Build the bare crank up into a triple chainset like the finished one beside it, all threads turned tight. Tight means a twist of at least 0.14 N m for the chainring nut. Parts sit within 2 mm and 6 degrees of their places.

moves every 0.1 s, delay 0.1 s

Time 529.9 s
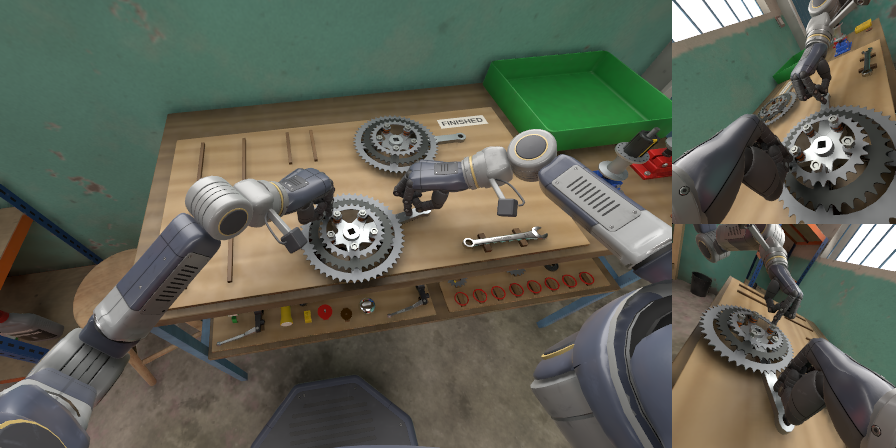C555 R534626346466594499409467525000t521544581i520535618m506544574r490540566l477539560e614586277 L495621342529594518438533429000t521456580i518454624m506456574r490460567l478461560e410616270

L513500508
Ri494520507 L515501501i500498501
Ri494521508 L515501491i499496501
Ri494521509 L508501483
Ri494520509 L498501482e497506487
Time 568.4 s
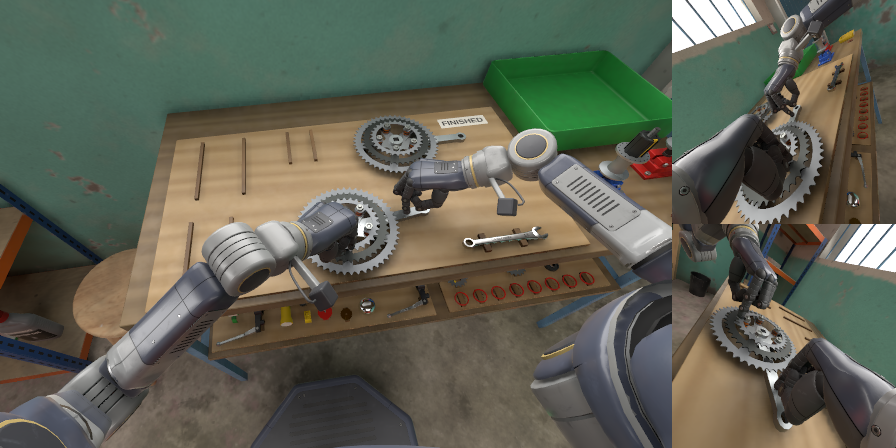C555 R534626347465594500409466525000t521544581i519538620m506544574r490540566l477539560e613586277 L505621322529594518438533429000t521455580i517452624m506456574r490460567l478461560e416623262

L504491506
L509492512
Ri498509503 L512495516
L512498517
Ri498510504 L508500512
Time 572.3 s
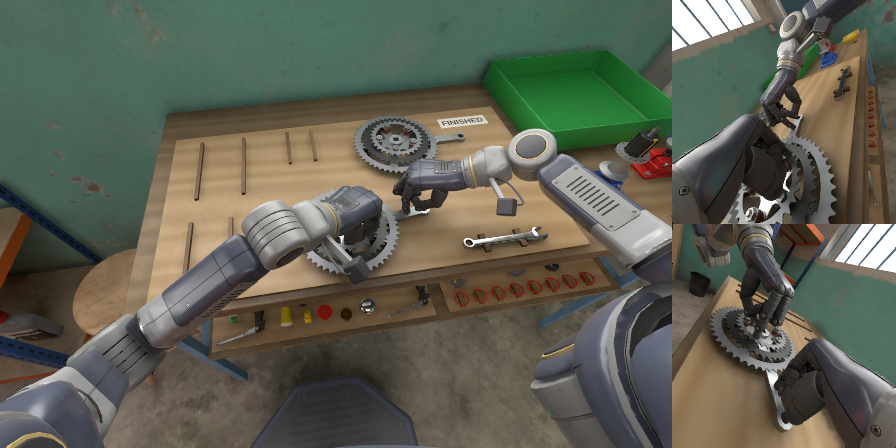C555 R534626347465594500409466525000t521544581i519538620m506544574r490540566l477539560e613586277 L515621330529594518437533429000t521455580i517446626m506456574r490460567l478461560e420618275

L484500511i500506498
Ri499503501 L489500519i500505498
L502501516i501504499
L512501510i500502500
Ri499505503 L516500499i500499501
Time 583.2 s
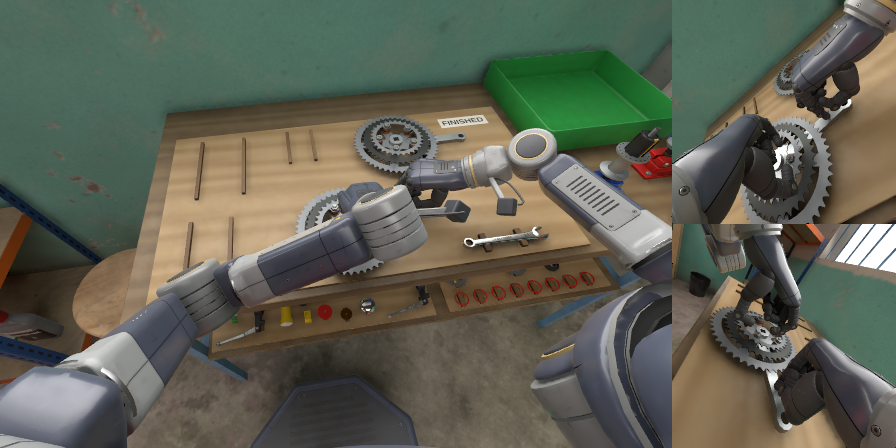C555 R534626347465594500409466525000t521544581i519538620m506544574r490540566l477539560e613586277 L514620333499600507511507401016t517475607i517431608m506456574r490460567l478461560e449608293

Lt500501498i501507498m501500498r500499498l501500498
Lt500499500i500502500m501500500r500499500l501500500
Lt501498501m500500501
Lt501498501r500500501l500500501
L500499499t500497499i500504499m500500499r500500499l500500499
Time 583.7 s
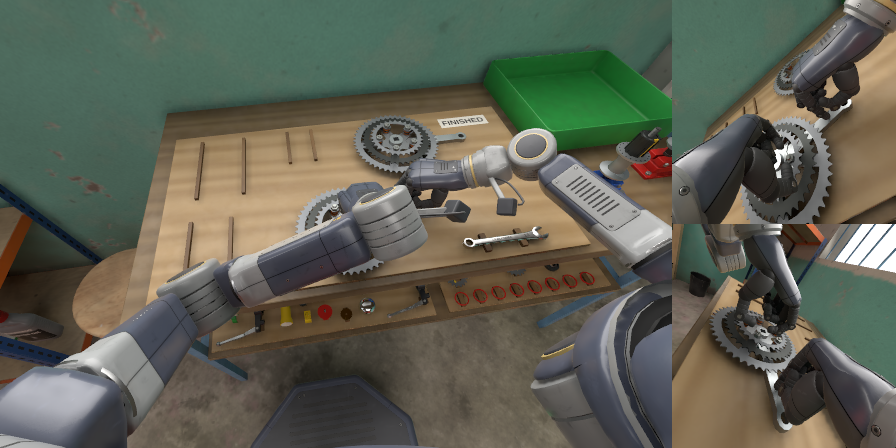C555 R534626347465594500409466525000t521544581i519538620m506544574r490540566l477539560e613586277 L514620333499600507511507401012t517473607i518435608m506456574r490459566l479461560e449608293

Lt500498500i499500500m500500501r500501500l500499500
Li500499500m500500501l501500500
Lm500500501r500500501l500500501
Li500499500
hold
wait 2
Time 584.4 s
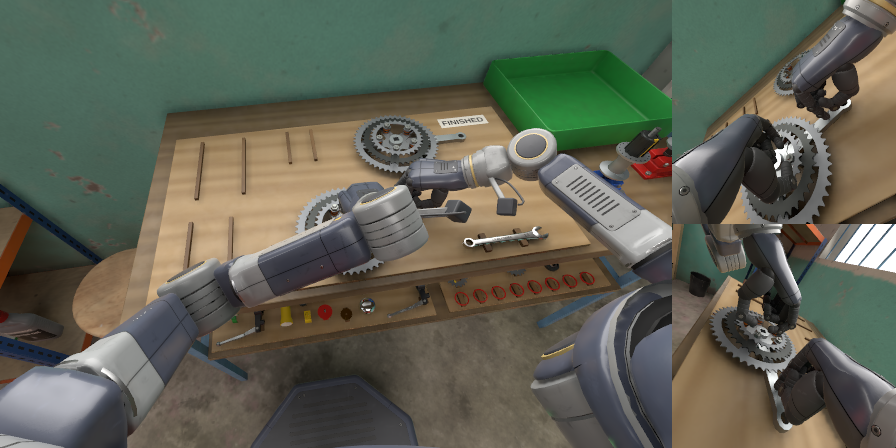C555 R534626347465594500409466525000t521544581i519538620m506544574r490540566l477539560e613586277 L514620333499600507511507401010t518471607i518435608m506456575r490460567l478461560e449608293

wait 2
L499506499500501500500
L498511499500502500500
Ri499503502 L498510499
L499507500
L500504500
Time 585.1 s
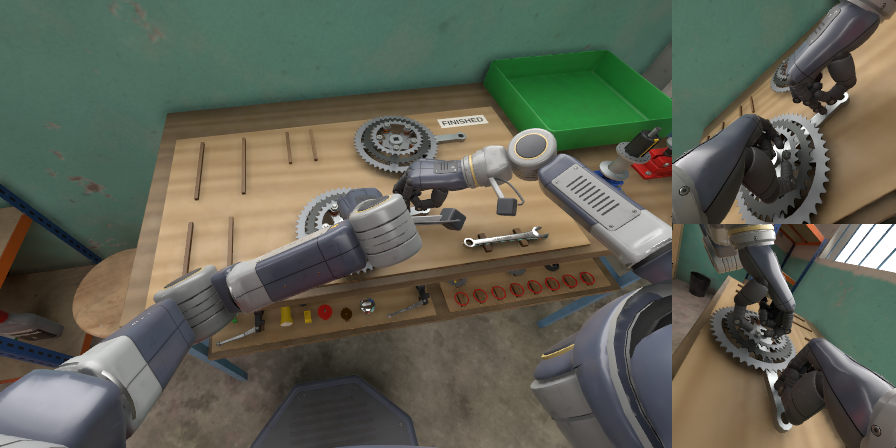C555 R534626347465594500409466525000t521544581i519538620m506544574r490540566l477539560e613586277 L514624332499600507509507401010t518471607i518435608m506456575r490460567l478461560e448610292

Ri499504502
hold
Ri499505502
Lt500497500i500504500
L499500501t500497499i500503499m500500499r500500499l500500499
Ri499505503 L499501501t500497500i500503500
Lt500497499i500502499
L500501500t501494497i501506497m500500497r500500497l501500498
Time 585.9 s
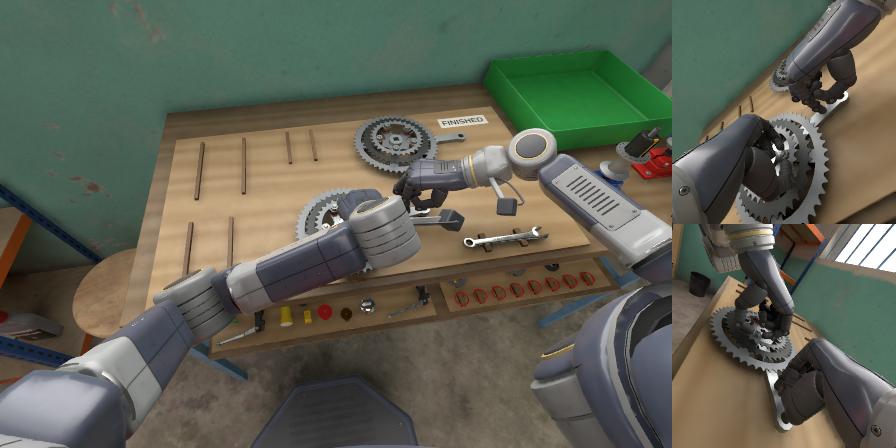C555 R534626347465594500409466525000t521544581i519538620m506544574r490540566l477539560e613586277 L514625333500600507509507401006t518468606i518437607m506457574r490460566l478461559e447611291

L500502500t501490495i502510495l501499497
Ri499506502 L500502500t501491496m500500497r500500497
Lt500496499i501505499m500500497r500500497l501499498
Ri499507503 Lm500500497r500500497l500500498
Lt500498499i500503499m500500497l500500498
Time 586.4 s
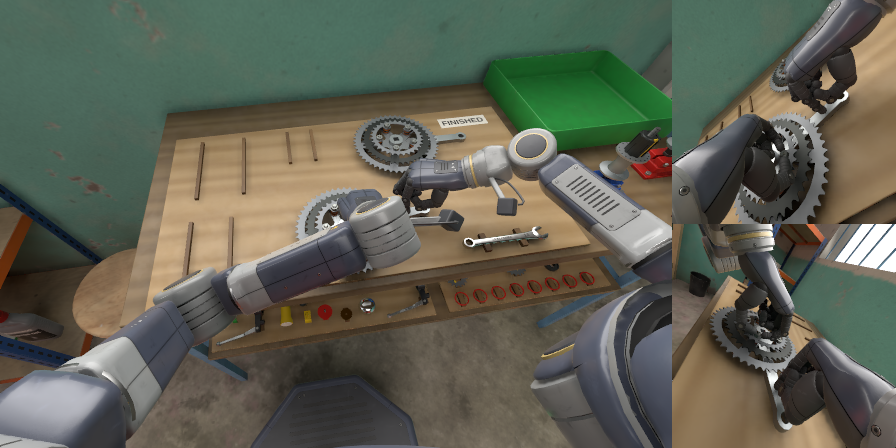C555 R534626347465594500409466525000t521544581i519538620m506544574r490540566l477539560e613586277 L514625333500600508509508401001t518464605i518440606m506456570r490460562l479460556e447611291

Lt500499499i500502499m500500497r500500497l500500498
Ri499506503 Lt500498499i500503499m500500497r500499498l500499498
Ri499505503 L499502499t501488494i502512494m500499499
Lt503478487i504520487m500499499r500498499
Lt504474482i506524482m500499499r500499499l500500499
Lm500499498r500499498
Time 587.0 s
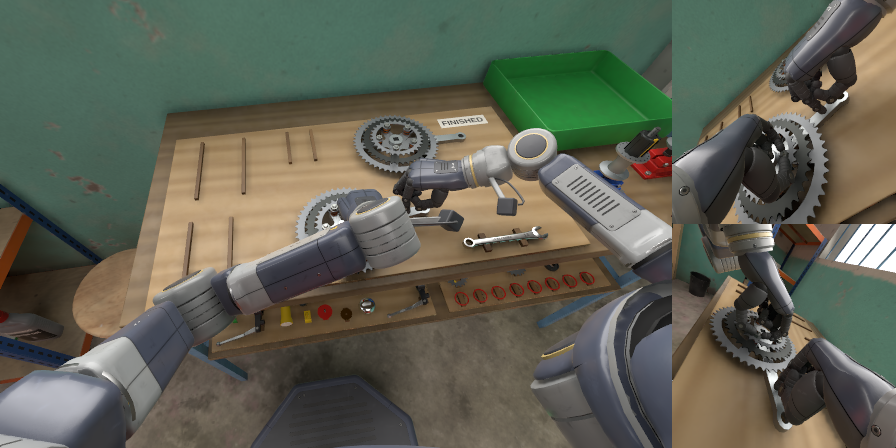C555 R534626347465594500409466525000t521544581i519538620m506544574r490540566l477539560e613586277 L514625333500600508509508401001t518464605i519440607m507455565r490458558l478459553e447611291

Ri498506502 Lt504473480i506526480l500499498
Ri498507503 Lm500500498r499499498
hold
L499502499499502500500
L499502500499516500500e484501498
Ri498507503 L499502500500530500500
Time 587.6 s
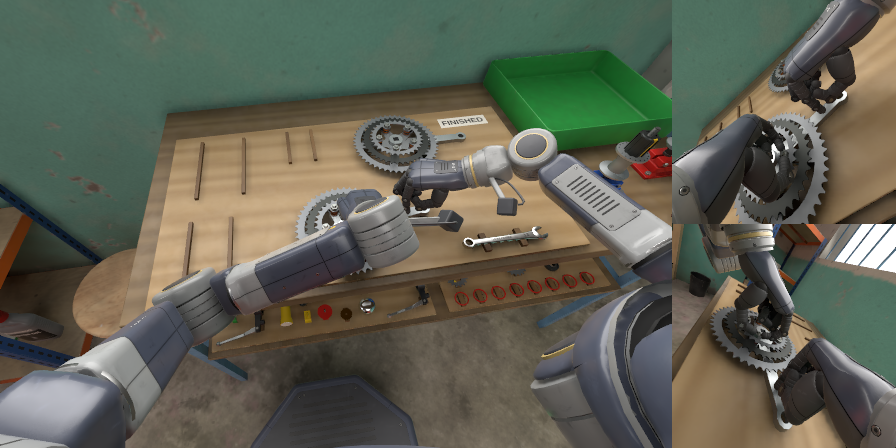C555 R534626347465594500409466525000t521544581i519539620m506544574r490540566l477539560e613586277 L514625333500600507505507400001t518463605i518439607m507455563r490458556l478458551e447611291

L498502500500536500500
L499502500500537500500
Ri498508503 L499502501500538500500e471499495
L499502500500535500500
L499502500500522500500
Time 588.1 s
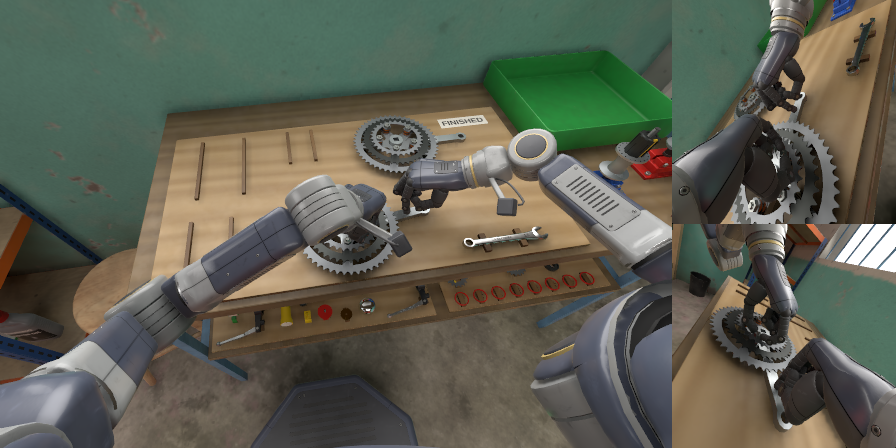C555 R534626347465594500409466525000t521544581i519539620m506544574r490540566l477539560e613586277 L514625333504600505442507419001t519463605i518439607m507455563r490458556l478458551e431612288

Ri498507504
Ri498507504
Ri498506503
Ri499506503 Lt502479486i505522485
L500501499t501492496i502509496
Ri499505503 L500500499t500501500i500499500
L500498499t500502500i500498500
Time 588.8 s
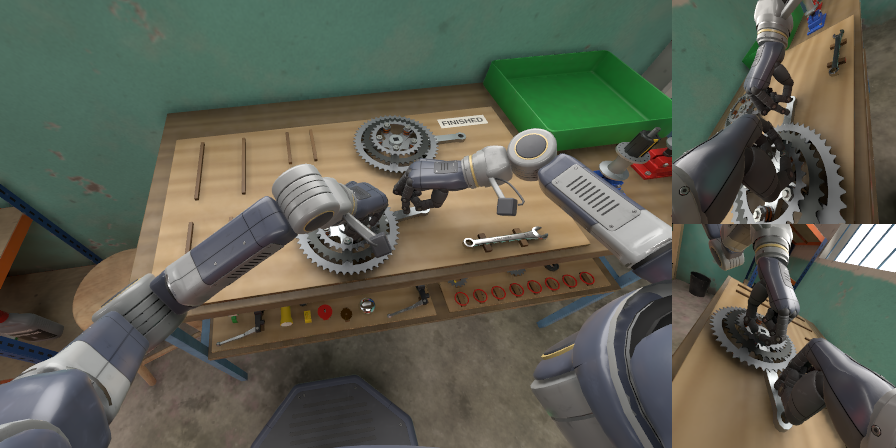C555 R534626347465594500409466525000t521544581i519538620m506544574r490540566l477539560e613586277 L514625333505600505432507427001t519463606i518439607m507455563r490458556l478458551e428611288

L500496499500497500500t500504500i499496500
L499497499500479500500t500505500i499496500
L499498499500460500500t500506501i500498500m500501503r500501502l500501502
Ri498507503 L501499498501451500500t499504500i500499500m500501507r500501504l500501503e537497510
Ri498508503 L501499499501451500500m500501509r501503505l501502506
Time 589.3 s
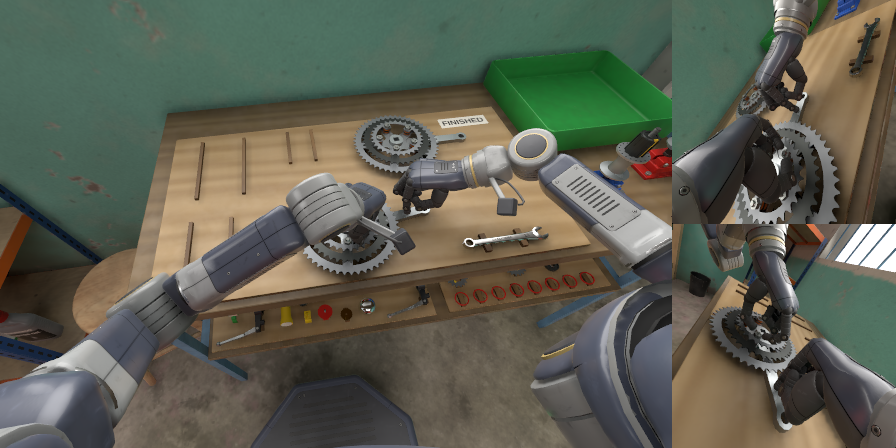C555 R534626347465594500409467525000t521544581i519538620m506544574r490540566l477539560e614586277 L514624333503600505457506410008t519468606i518435608m507455563r490458556l478458551e434612289

L501499499501463500500t499501500r500501506l501501503
L501500499501477500500m500500505r500500504l501502504
L499501500500483500500r500499503l501501503
L499502500500485500500r500500502
Ri498506503 L500501500500485501500r500500502l500500502
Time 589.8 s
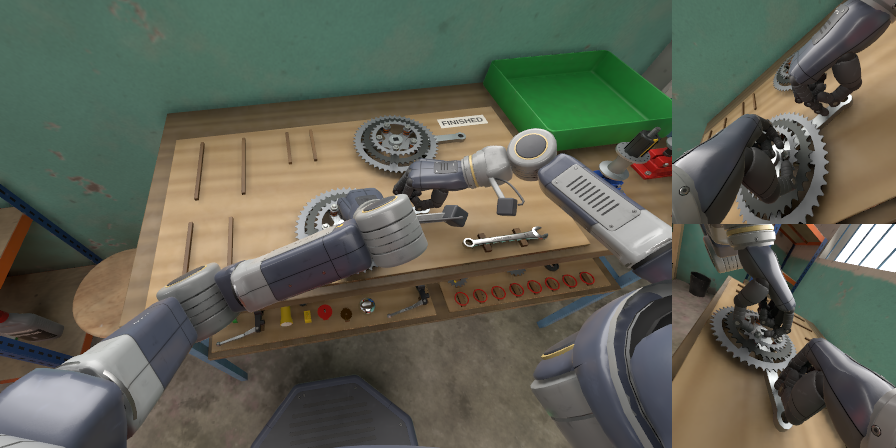C555 R534626347465594500409466525000t521544581i519539620m506544574r490540566l477539560e613586277 L514624332499600507518507402010t518471606i518435608m507457573r490459564l479461558e449609292

L502499500500485500500e521501496
Ri499505503 L501500500500487500500r500500501e525513481
L499502499
Ri499504502
L498501500500500500500
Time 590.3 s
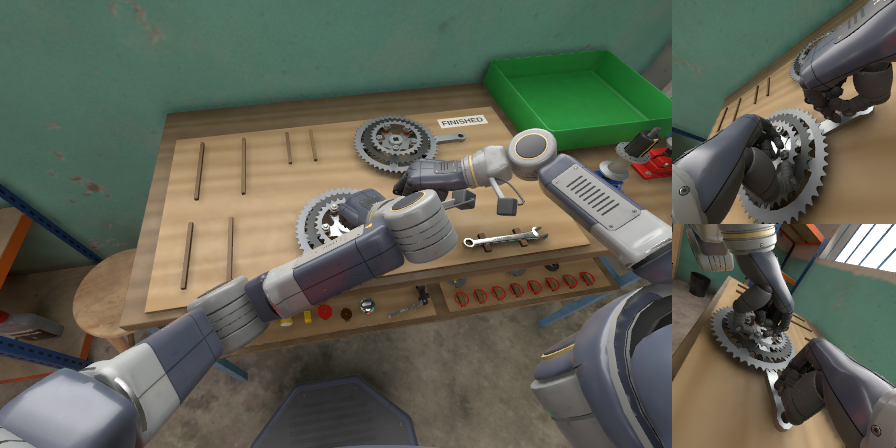C555 R534626347465594500409466525000t521544581i519539620m506544574r490540566l477539560e613586277 L514624332497600506540507408010t518471606i518435608m507457574r490460566l478461559e459612288

L499501500
hold
Ri499504502 Lt500499500i500501500
L500500500t500497499i501503499
Ri499503502 L500501501t499500500i500501500
Lt500496499i501504499
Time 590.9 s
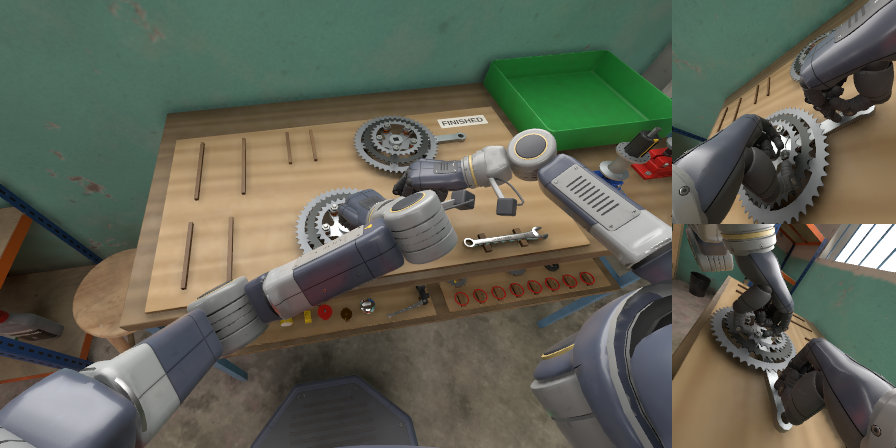C555 R534626347465594500409466525000t521544581i519539619m506544574r490540566l477539560e613586277 L514625332497600506540507409008t518470606i518436607m507457574r490460566l478461559e459612288

Ri499502502 L499501500t501489495i502511495m500500498r500500498l501500498
L499502499t500499500i499500500m500500501r500500501l501500500
L499503499t500497499i500503499m500500499r500500499l500500499
Li500504499m500500497r500500497l500500498
Lt500496499r500500497
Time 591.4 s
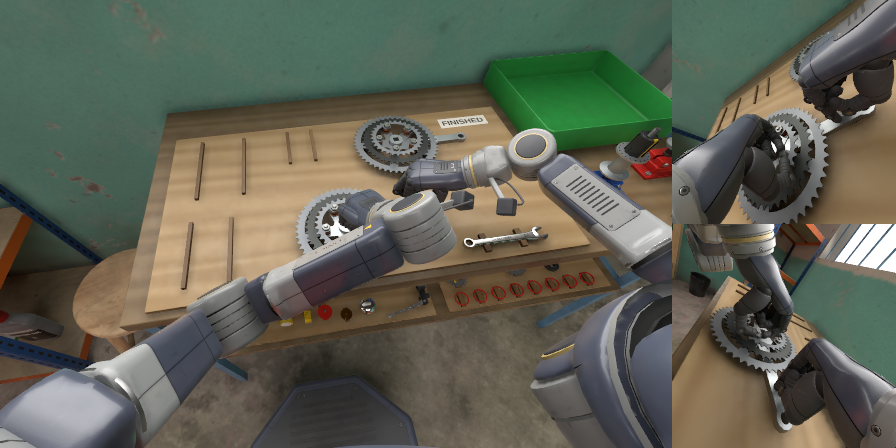C555 R534626347465594500409466525000t521544581i519537620m506544574r490540566l477539560e613586277 L514625333497600506540507408002t518465605i518439606m507457574r490460566l479461559e459612288

Lt500496499i501506498m500500497r500500497l501499497
Ri499504502 Lt500497500i500504499m500500497r500500497
Ri499505502 Lt500498500m500500497l501499498
Lt501493497i502508497m500500497r500499497l500500498
Ri498506503 Lt501492496i502509496r500499499l500500499
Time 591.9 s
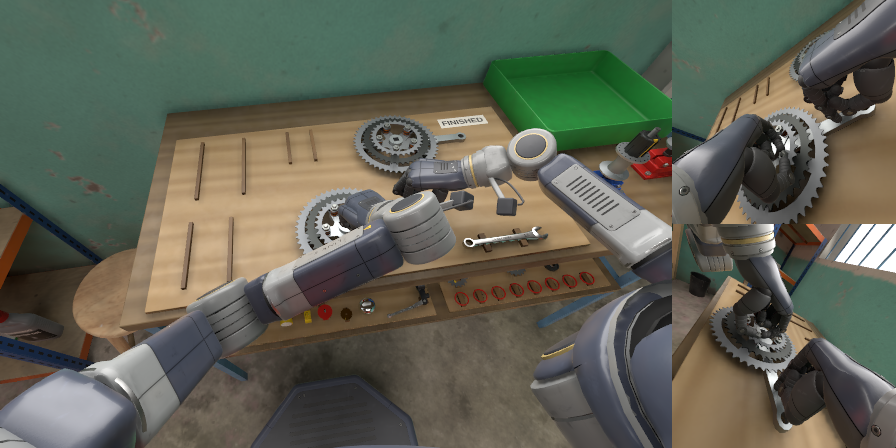C555 R534626347465594500409466525000t521544581i519538620m506544574r490540566l477539560e613586277 L514625333497600507540507409001t518465605i518440607m507456568r490460561l479460555e459612288

Ri498506503 Lt501491496i502510496m500499500
Lt500490495i501510495m500500501l500500501
Lt501490495i502511495r500500501
Ri498507503 L500502498t501489494i502512494
Ri498508503 L500501498500513500500t501488494
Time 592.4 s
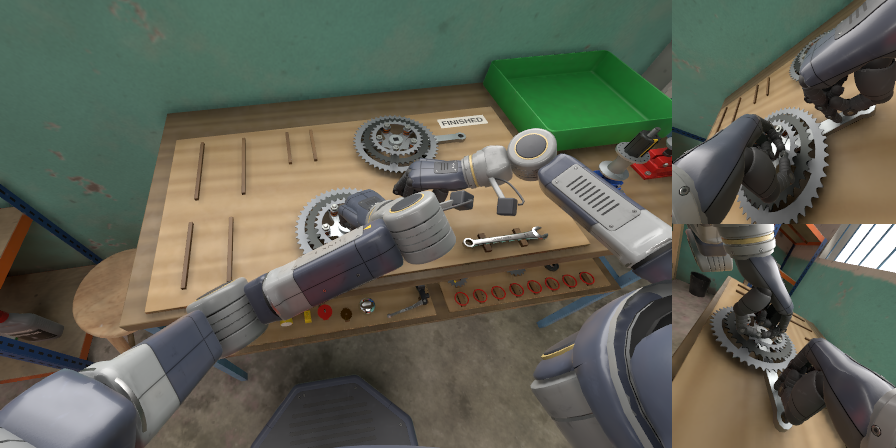C555 R534626347465594500409466525000t521544581i519538620m506544574r490540566l477539560e613586277 L514625333497600507540507409001t518464605i520440607m507456568r490459560l479460555e459612288

L500501499500530500500
Ri498509504 L499501500500540500500t501488494i501514493
Ri498508504 L499501500500543500500t501487493i502514492
L499501500500543500500
Ri498508503 L499501500500542500500t501486492i503515491r500499499l500500499
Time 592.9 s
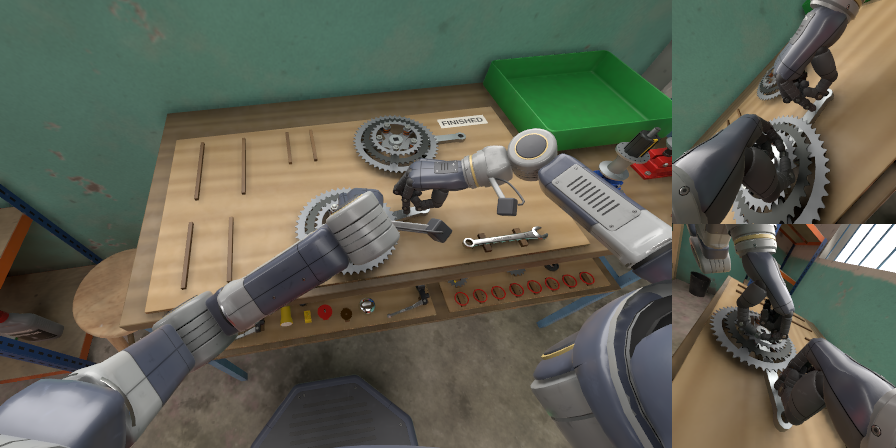C555 R534626347465594500409466525000t521544581i519539620m506544574r490540566l477539560e613586277 L514625333501600507481507402001t519464605i518440608m507456568r490459561l479460555e446617284

Ri498508503 L499501500500537500500
L500501500500529500500t500484491i503516490m500500499
L500501499501522500500
L500501499501518499500t499483490i502518489
Ri498507504 L500501499500512499500
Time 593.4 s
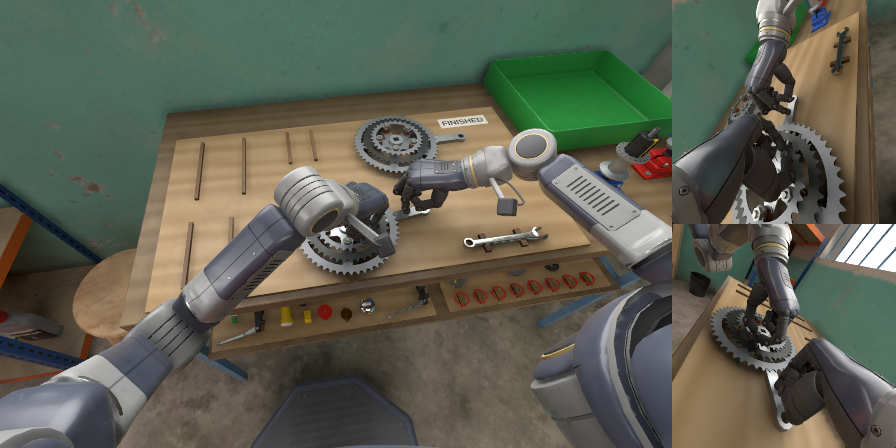C555 R534626347465594500409466525000t521544581i519539620m506544574r490540566l477539560e613586277 L514625333505600506432507427001t520464606i519440608m507456567r490458560l478460554e436618281

Ri498506503 Lt499482489i503519487r499500499
hold
Lt500481488i504520486m500499499l500499499
Lt500482489i504519488
Lt500492496i502509495
Ri499506503 Lt500501500i501500500m500501501l500501501
Ri499505503 Lt500502500i500498500
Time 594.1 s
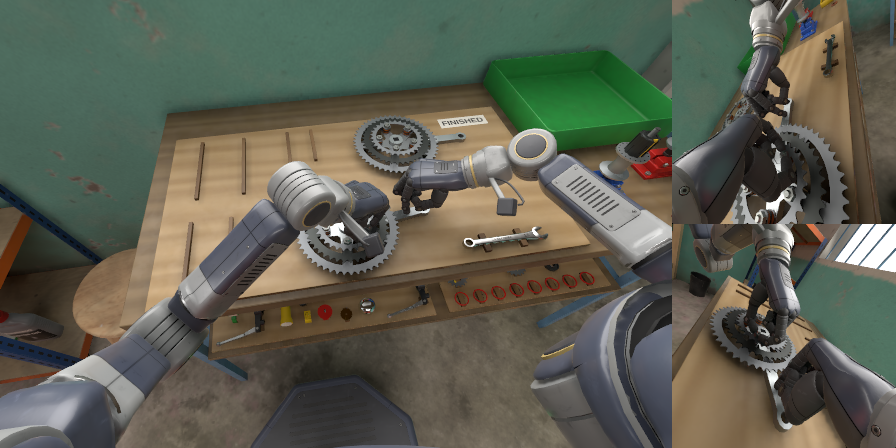C555 R534626347465594500409466525000t521544581i519539620m506544574r490540566l477539560e613586277 L514625333506600505427508432002t520464606i518440608m507455566r490458559l478459553e435618282

Lt500504501i499497500
Lt500505500i499496500
Lt500504501
Lt500504501i500497500
Lt500504501
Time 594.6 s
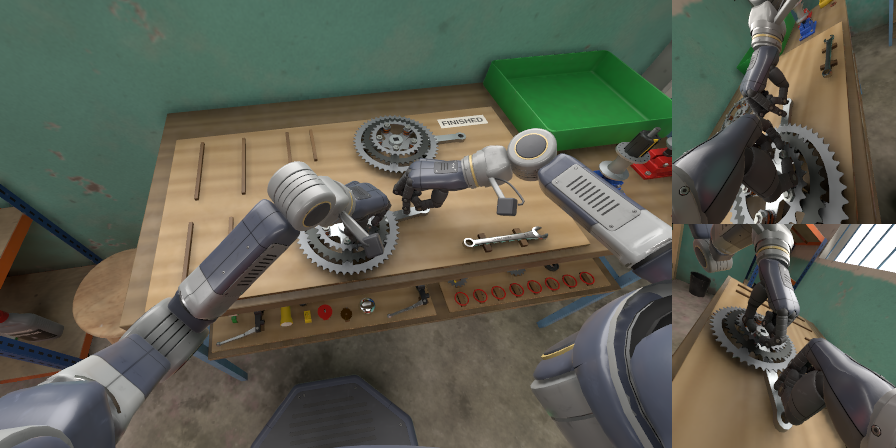C555 R534626347465594500409466525000t521544581i519538620m506544574r490540566l477539560e613586277 L514625333506600505427507432006t520468605i518435608m507457567r489458559l478460554e435618281

Ri498506503
L498499499t500504500
Ri498507503 L498497499t499504501
Ri498506502 L498494500500500500500t499505501i500501500
Ri498507503 L498491500500498500500
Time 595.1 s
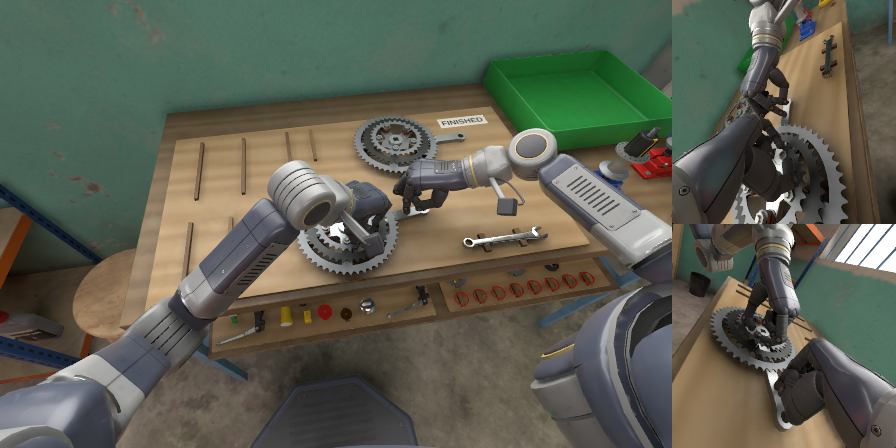C555 R534626347465594500409466525000t521544581i519538620m506544574r490540566l477539560e613586277 L514624333505600505427507432009t521470605i518434608m507457567r489458559l478460554e435618282

Ri498508503 L498488499500495500500t499502500r500500501
L494488495500488500500t499499500m500500503r501502503l501500502
Ri498509504 L488491491500481500500t498498500m500500505r500501505l501501504
L482496486500475500500m500500506r500501505
L478500484500471500500r500500504e502509488
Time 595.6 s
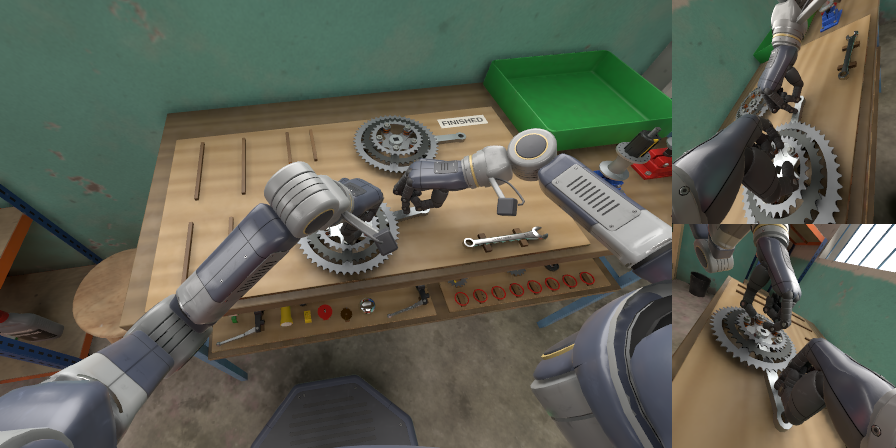C555 R534626347465594500409466525000t521544581i519539620m506544574r490540566l477539560e613586277 L510619330504600506444507417011t519472606i518435608m507457571r490460563l478461557e437618283

L482502487500476500500l501500502
L489503493500486500500t499500500m499500501
L495503497500494501500r500500501
L498502499500498501500
hold
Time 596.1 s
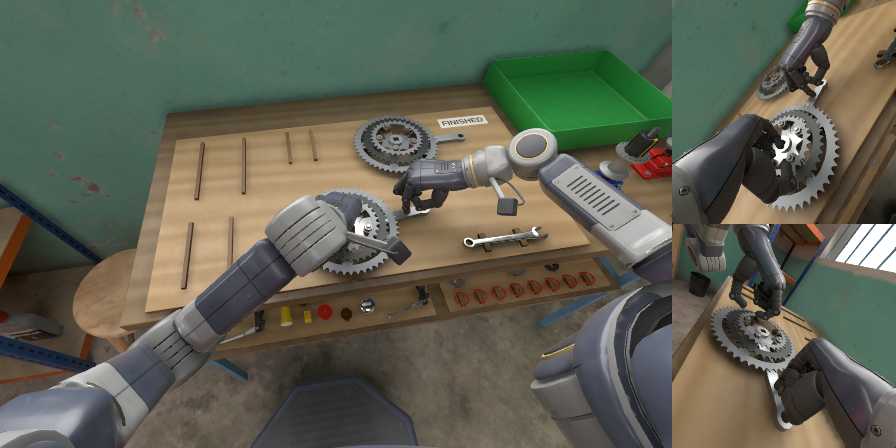C555 R534626347465594500409466525000t521544581i519539620m506544574r490540566l477539560e613586277 L504620326502600507471507404010t517471606i518435608m506457574r490460566l479461559e438621278

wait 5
Ri498509504
hold
L499504500500503500500
L499509500500508500500
L499511500500508500500
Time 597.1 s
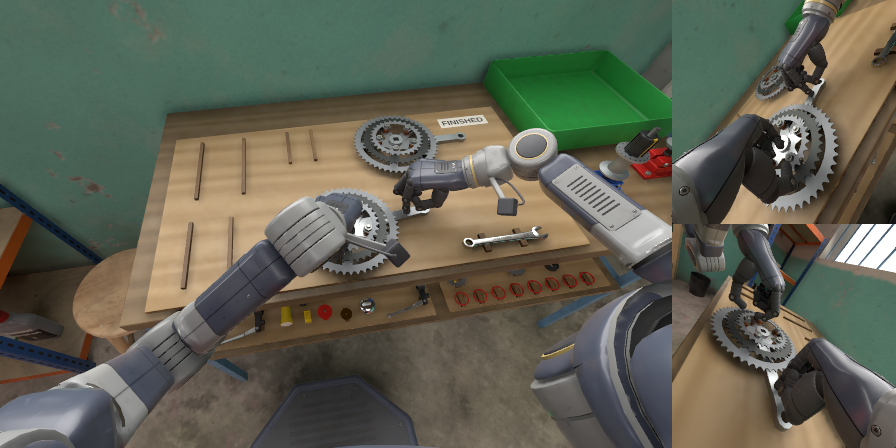C555 R534626347465594500409466525000t521544581i519539620m506544574r490540566l477539560e613586277 L504621326502600507468507406010t517471606i518435608m506457574r490460566l479461559e437621277

L499509500500504500500
Ri498510504 L499505500
L499502500
hold
hold
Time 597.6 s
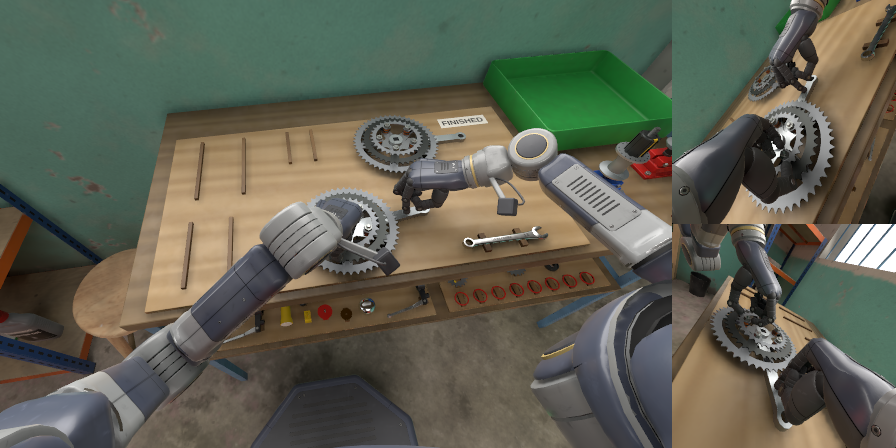C555 R534626347465594500409466525000t521544581i519539620m506544574r490540566l477539560e613586277 L503625326502600507463507408010t517471606i518435608m506457574r490460566l479461559e436623273

Li500501500
Ri498509504 L500500501t500498500i500503499
L500501501t501490497i501509496m500500498r500500498l500500498
Lt500498499i500503499m500500501r500501500l500499500
L499501501t501491496i501509496m500500499r500500498l500499499
L499502500t501493497i502509496m501500497r500500497l500499498
Ri498508504 L499502500t501493498i501507497
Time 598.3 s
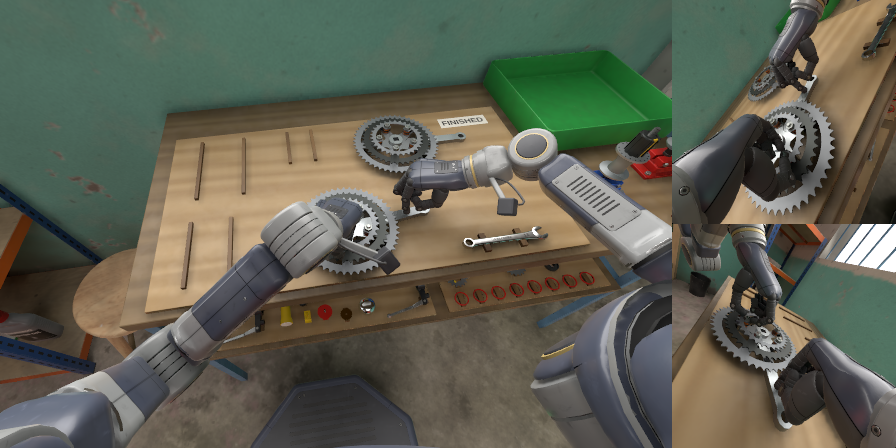C555 R534626347465594500409466525000t521544581i519539620m506544574r490540566l477539560e613586277 L504625326502600507463507408002t518465604i518440606m506457573r490460565l479460558e436623273

Ri498508503 L499503500t500495499i501506498m500500497r500500497l501500498
Lt500497499i500505498m500500497r500500497l501499498
Lt500499499i500503499m500500497l501499498
Lt500500501i500502500m500500497r500500497l500500498
Ri498508504 Lt500498499i500503499m500499498r500499498l500500498
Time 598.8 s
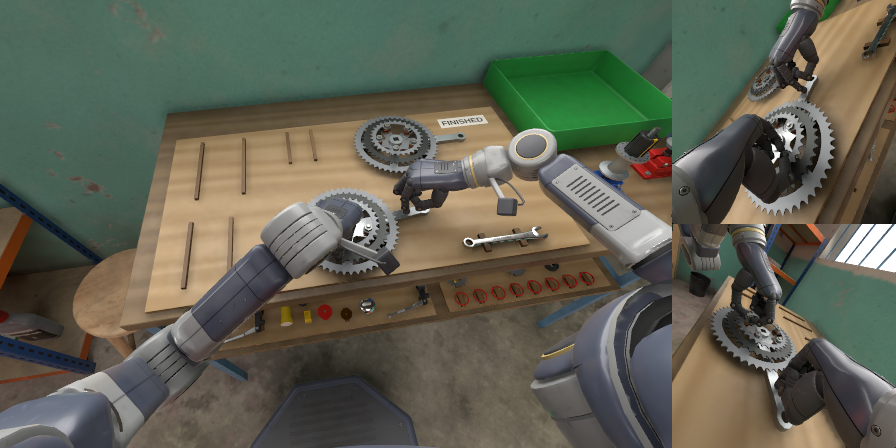C555 R534626347465594500409466525000t521544581i519540620m506544574r490540566l477539560e613586277 L504625326503600507463507408001t518465604i518440606m507457567r490460560l479459555e435623273

Lt501489495i502511495
Li502511494m500499500
Ri498506503 L499501499t501487494i502513494m500500501r500499501l500500501
Ri499505503 Lt502486493i503514493
Li503515492
Ri499504502 L499502499500503500500t502485492
L499501499500519500500i503516491
L499501499499536500500t501484491
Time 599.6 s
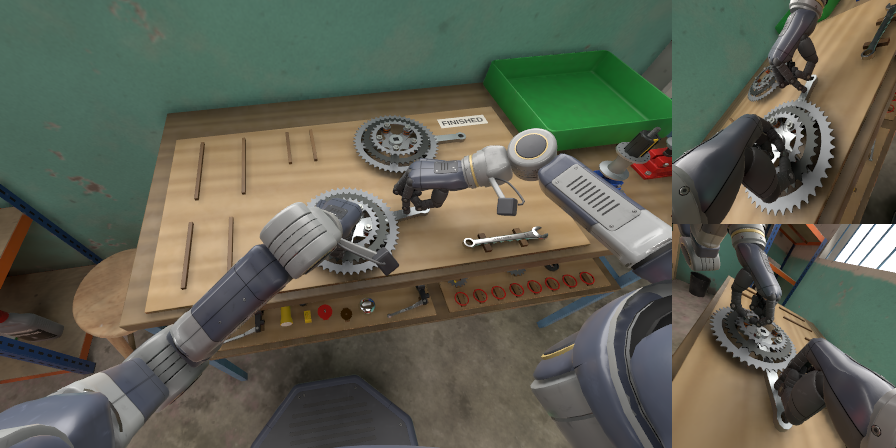C555 R534626347465594500409466525000t521544581i519538620m506544574r490540566l477539560e613586277 L503625326503600507461507408001t518464605i519440607m506456567r490458560l478459554e435623273

L499501500499543500500t501484490i502517490r499500499l500500499
L500502500500544500500t501483490i502518489
L500502500500544500500
Ri499504502 L499502500500545500500t502482489i502519488m500500499
L499502500500545499500
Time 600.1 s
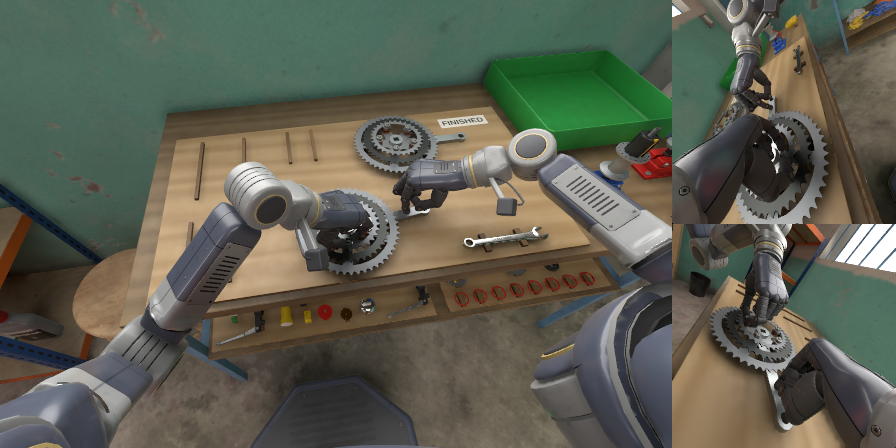C555 R534626347465594500409466525000t521544581i519538620m506544574r490540566l477539560e613586277 L504625327506600503409506459001t518464606i519440607m506456567r490459559l478459553e427619277

Ri499503502 L500501500500544499500
L500501500500544500500t501481487i504521486r500499499
L500501500500543500500e509471532
Ri499503502 L500501500500536500500t501480486m500499499l501500499
L499501500500527500500i505522485
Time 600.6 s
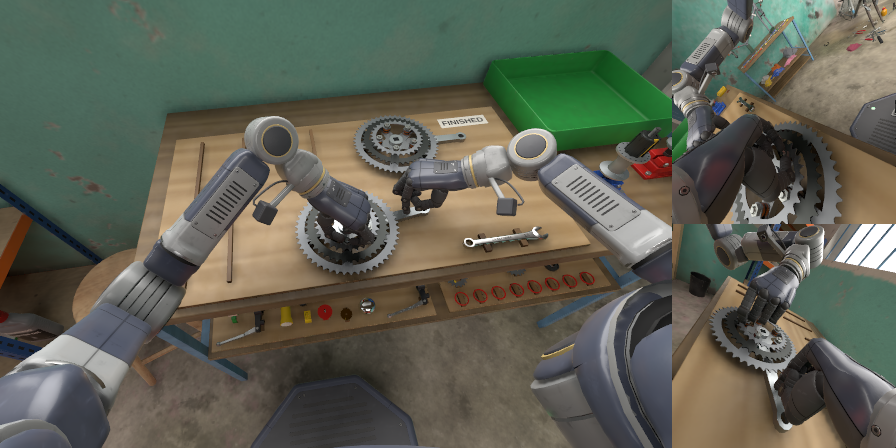C555 R534626347465594500409466525000t521544581i519538620m506544574r490540566l477539560e613586277 L504625327506600498408507539001t519464606i518440608m506456566r490458558l478459553e428606293

L499501500500521500500t501479485
L499501499499516500500i505523484
Ri499504502 L499501499499509500500t501478484i505523483r500500499
hold
Ri499505502 Lt502477483i506524482m500500499
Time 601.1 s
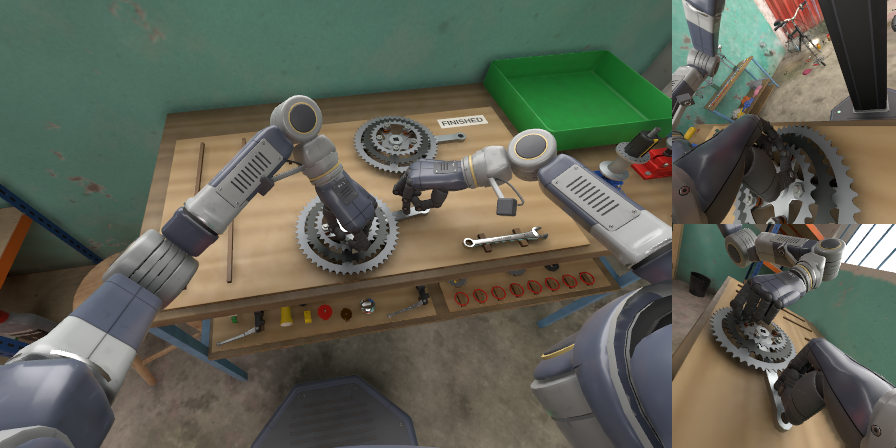C555 R534626347465594500409466525000t521544581i519538620m506544574r490540566l477539560e613586277 L505625326505600495427507568001t519464606i518440608m506455565r490458558l479459553e434599300

hold
Ri499506502 Lt501481488i504520487
Ri499506503 Lt500493496i501508496
Lt500501500i500499500m500500501
Ri499505503 Lt500502500i500498500
Lt500504501i499496500
Ri499505502 Lt500505501i499496500
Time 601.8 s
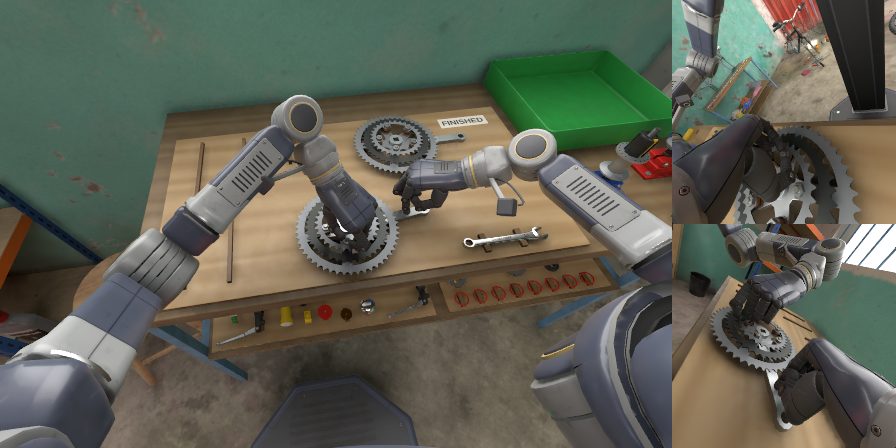C555 R534626347465594500409466525000t521544581i519539620m506544574r490540566l477539560e613586277 L505625326505600495427507568002t519464606i518439608m506455565r490458557l479459552e434599300

Lt500505501i499496500
Lt500505500i500498500
Lt500505500
Ri499504502 L498501501
Ri499503502 Lt500505501
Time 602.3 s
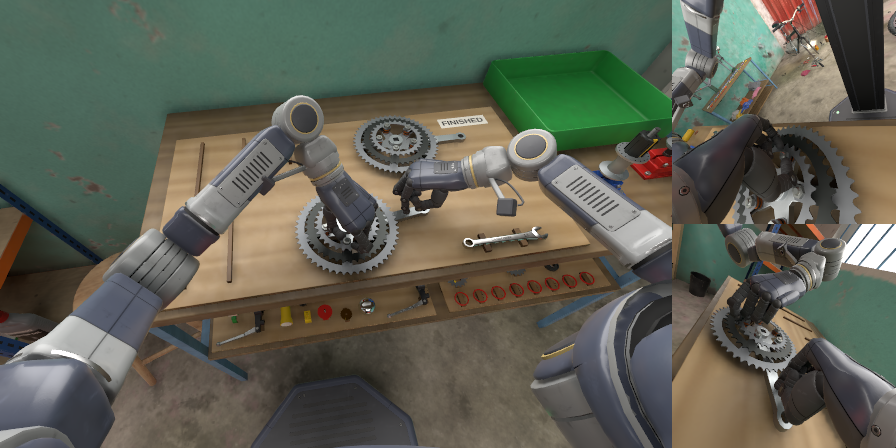C555 R534626347465594500409466525000t521544581i519539620m506544574r490540566l477539560e613586277 L505625326505600495428507569008t519468605i518434608m506455565r490458557l479459552e434599300

L498500502
Ri499502502 L498499502t500506502
Ri499502501 L497495501
L497492501500499499500
L498491501500494499500t501504502
L499492500500487500500
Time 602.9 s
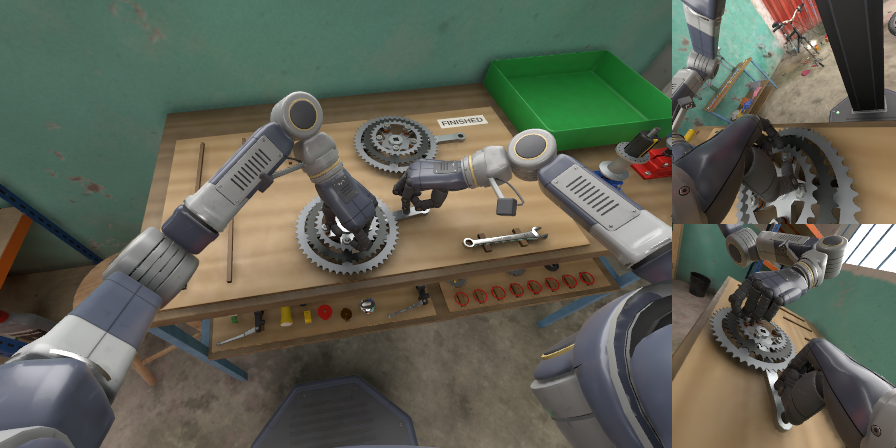C555 R534626347465594500409466525000t521544581i519538620m506544574r490540566l477539560e613586277 L504623326505600495427507568012t519472606i518434608m506455565r490458557l479459552e434599301

L498493500500478500500t500498500m500501504r500500502l500501502
L497495501500470500500t499497499m500500506l501502503
Ri499503502 L495496502500462500500t498498499m500501507r500502506l500501505e480520477
L493497503500457500500m500500505r500501505
L493497503500455500500i500501500r500500504l500500503
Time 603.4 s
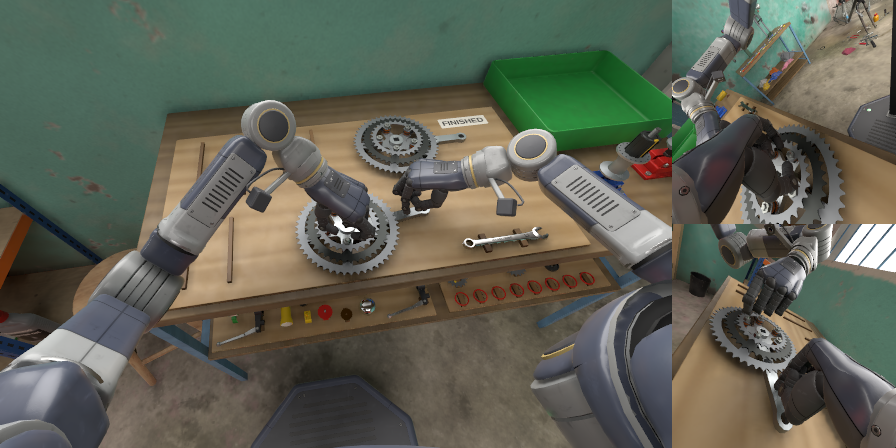C555 R534626347465594500409466525000t521544581i519538619m506544574r490540566l477539560e614586277 L503620327506600498404507527011t519471606i518434608m506456571r490459560l479461555e427606293

L493498503500455500500m500500502r500500502
L493499504500455500500r500500502l500500502
L493500504500455500500
L493500504500455500500
Ri499504502 L493501504500455500500r500501501
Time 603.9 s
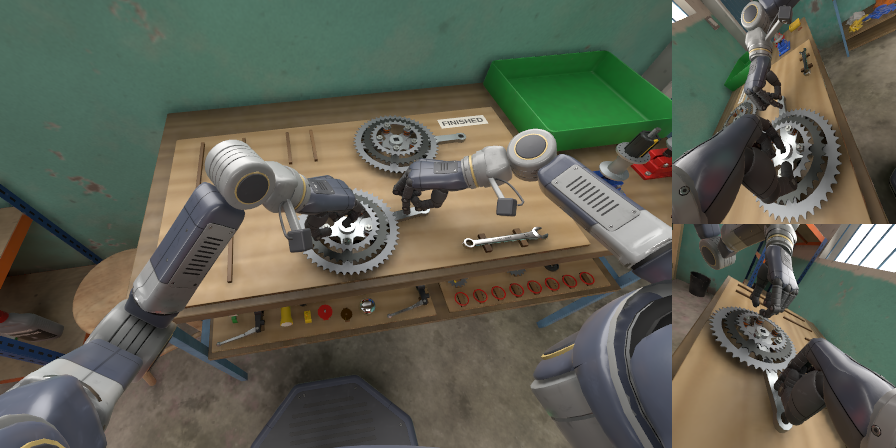C555 R534626347465594500409466525000t521544581i519538620m506544574r490540566l477539560e614586277 L499619330506600504417507445010t518471606i518435608m506456574r490459565l478461559e425617279

L493501504500455501500l501500500
L493502504500455501500
L493502505500455501500e521496514
Ri499505502 L494503504500457501500e522493518
L497503503500469501500
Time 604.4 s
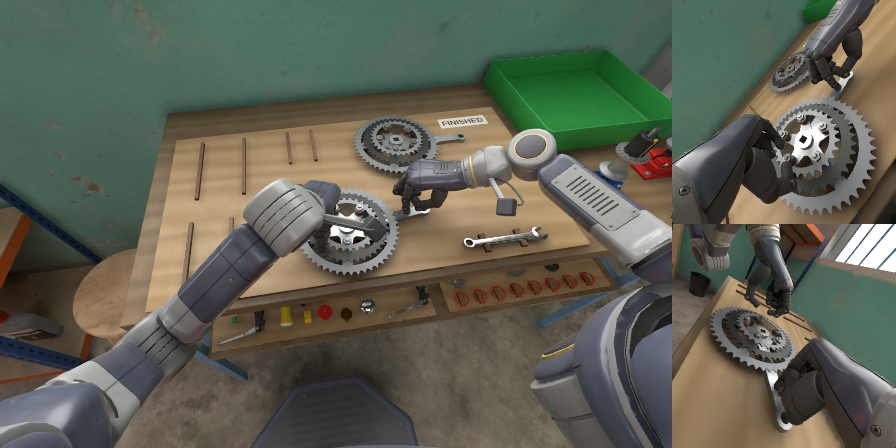C555 R534626347465594500409466525000t521544581i519538620m506544574r490540566l477539560e614586277 L495619332502600507487507401010t518471606i518435608m506456574r490460566l479461559e434619280

L499502501500482501500
L499501500
L499501500500498500500
Ri499503502
hold
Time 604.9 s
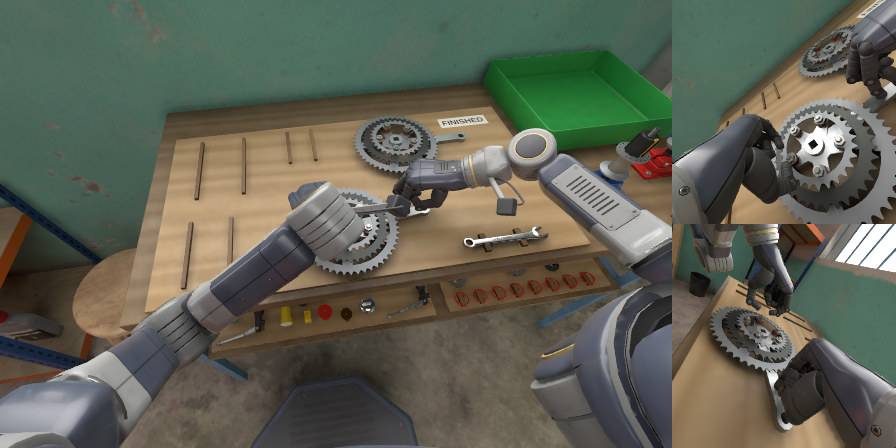C555 R534626347465594500409466525000t521544581i519539619m506544574r490540566l477539560e613586277 L494620333499600507519508402010t518471606i518435608m506456574r490460566l479461559e440617283

Ri499503502
Ri499503502
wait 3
L500505499
Ri499504502 L500510499
L499511499
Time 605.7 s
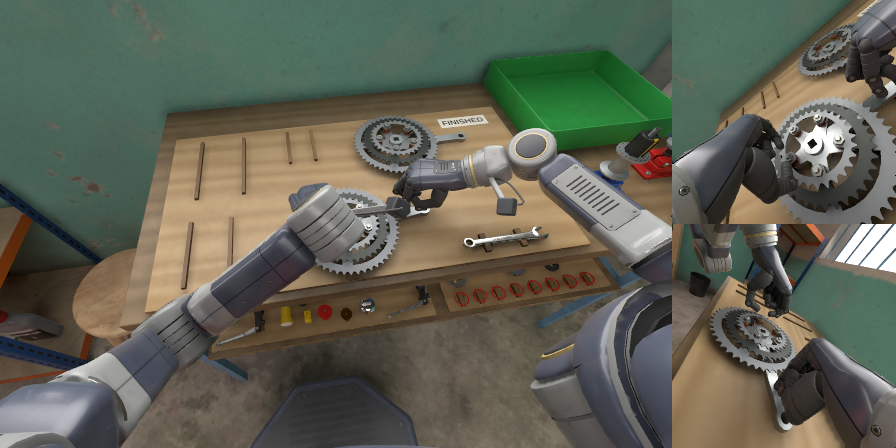C555 R534626347465594500409466525000t521544581i519538620m506544574r490540566l477539560e613586277 L494622333499600507519507402010t518471606i518435608m506456574r490460566l479461559e439618283

Ri499505502 L499508499
hold
L500501500
hold
hold
L499500500t500496500i500503500
